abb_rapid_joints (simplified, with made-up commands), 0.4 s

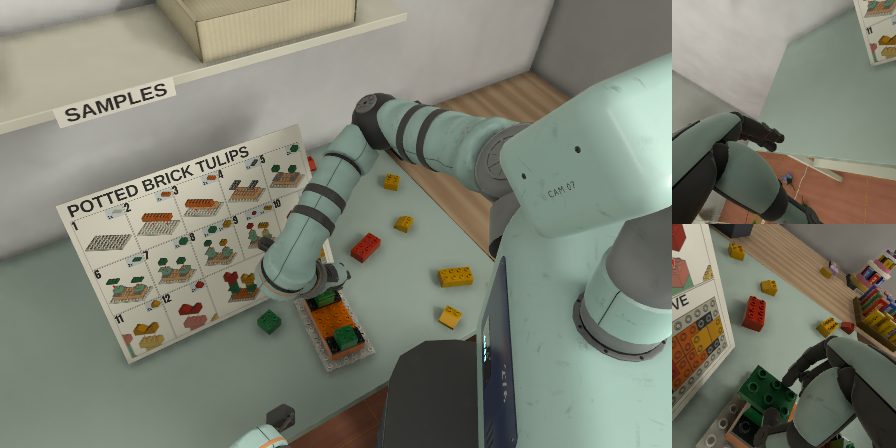R joints 51 57 -78 115 122 -134 -88, 300 -294 817, 14 -16 -98, -83 -56 -3, 17, tips 14 18 92, 15 57 92, 5 38 53. L joints 63 54 -62 140 82 -121 132, 385 123 986, 0 0 -100, -100 0 0, 81, tips 13 10 103, 18 -89 104, 3 -90 105. Torso joints 283. Base. Camera 226 253 1630, 7 -66 -75, -99 -16 4
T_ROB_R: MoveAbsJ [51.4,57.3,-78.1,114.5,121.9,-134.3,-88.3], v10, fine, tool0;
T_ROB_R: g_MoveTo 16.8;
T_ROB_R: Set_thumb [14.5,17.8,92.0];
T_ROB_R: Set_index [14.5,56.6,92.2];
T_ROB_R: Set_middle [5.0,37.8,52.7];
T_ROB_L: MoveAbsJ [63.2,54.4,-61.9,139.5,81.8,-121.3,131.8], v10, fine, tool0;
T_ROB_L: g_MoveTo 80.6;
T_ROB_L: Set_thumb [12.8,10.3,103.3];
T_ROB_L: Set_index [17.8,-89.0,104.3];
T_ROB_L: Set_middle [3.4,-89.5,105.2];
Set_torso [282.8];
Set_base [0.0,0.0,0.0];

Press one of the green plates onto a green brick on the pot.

T_ROB_R: MoveAbsJ [52.0,57.9,-78.4,115.5,122.5,-134.5,-88.2], v20, fine, tool0;
T_ROB_R: g_MoveTo 1.7;
T_ROB_R: Set_thumb [13.7,31.8,85.0];
T_ROB_R: Set_index [17.7,40.7,83.8];
T_ROB_R: Set_middle [5.0,37.8,52.6];
